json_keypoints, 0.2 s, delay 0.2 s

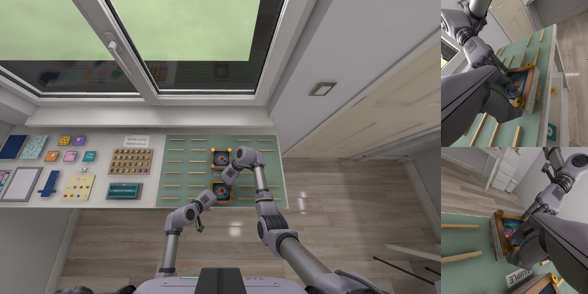R 338 -53 76, -4 3 -100, -75 66 5, 8, tips 15 30 124, 22 63 126, 5 44 74, -11 40 66, -27 38 60. L 236 50 76, 3 -3 -100, -66 75 -4, 9, tips 15 -29 124, 22 -63 126, 5 -43 74, -11 -40 66, -27 -38 59. Base. Head 0 69. Camera 216 0 924, 36 0 -93, 0 -100 0
{"right": {"points": [341.9, -56.7, 196.3, 348.4, -62.5, 75.8, 327.0, -43.9, 77.1], "thumb": [14.8, 29.9, 124.0], "index": [21.8, 62.8, 125.7], "middle": [5.0, 43.8, 74.2], "ring": [-11.3, 40.3, 65.8], "little": [-27.0, 37.6, 59.6]}, "left": {"points": [231.6, 53.3, 196.2, 226.2, 60.7, 75.6, 245.3, 38.9, 76.9], "thumb": [14.8, -29.2, 124.0], "index": [21.9, -63.1, 125.6], "middle": [5.0, -43.3, 74.3], "ring": [-11.3, -39.9, 65.8], "little": [-27.1, -37.8, 59.1]}, "base": [0.0, 0.0, 0.000], "head": [0.002, 1.198]}

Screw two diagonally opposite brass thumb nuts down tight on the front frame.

{"right": {"points": [341.9, -58.1, 195.8, 344.3, -62.5, 75.5, 332.3, -46.6, 76.3], "thumb": [17.8, 54.0, 115.1], "index": [19.8, 38.3, 114.5], "middle": [5.0, 43.8, 69.4], "ring": [-11.4, 40.3, 61.0], "little": [-27.1, 37.6, 55.2]}, "left": {"points": [233.0, 53.5, 196.1, 230.4, 58.0, 75.8, 240.7, 40.9, 76.6], "thumb": [17.9, -58.0, 112.8], "index": [19.8, -34.3, 112.3], "middle": [5.0, -43.4, 69.4], "ring": [-11.3, -40.0, 61.0], "little": [-27.1, -37.8, 55.7]}, "base": [0.0, 0.2, 0.000], "head": [-0.001, 1.198]}
